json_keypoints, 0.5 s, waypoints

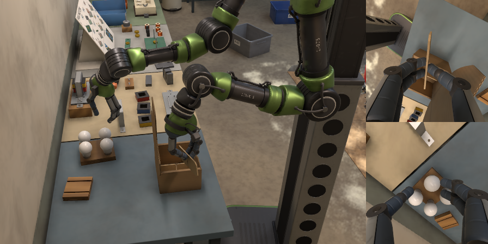R 641 9 946, 6 0 -100, -91 42 -6, 48, tips 0 -33 146, 12 32 146, -12 32 146. L 337 278 997, -14 -8 -99, 85 49 -16, 0, tips 0 8 145, 12 -8 146, -12 -8 146. Base. Camera 303 1170 1734, 4 -82 -57, -100 -5 -1
{"right": {"points": [633.1, 9.5, 1065.4, 671.3, -5.2, 947.6, 609.9, 23.0, 943.6], "thumb": [0.0, -33.0, 145.6], "index": [11.5, 31.8, 146.3], "middle": [-11.5, 31.8, 146.3]}, "left": {"points": [354.6, 286.7, 1115.2, 346.0, 282.5, 995.2, 328.9, 272.6, 998.4], "thumb": [0.0, 7.6, 145.1], "index": [11.5, -7.8, 146.5], "middle": [-11.5, -7.7, 146.4]}, "base": [0.0, 0.0, 0.000]}

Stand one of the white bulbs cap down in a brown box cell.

{"right": {"points": [655.1, 15.2, 1061.2, 694.7, 1.7, 943.8, 633.0, 29.3, 939.3], "thumb": [0.0, -33.3, 145.7], "index": [11.5, 31.9, 146.2], "middle": [-11.5, 31.9, 146.2]}, "left": {"points": [378.5, 198.9, 1093.3, 382.1, 184.5, 973.8, 362.5, 180.5, 975.3], "thumb": [0.0, -0.2, 141.5], "index": [11.5, -0.1, 143.5], "middle": [-11.5, 0.0, 143.4]}, "base": [0.0, 0.1, 0.000]}
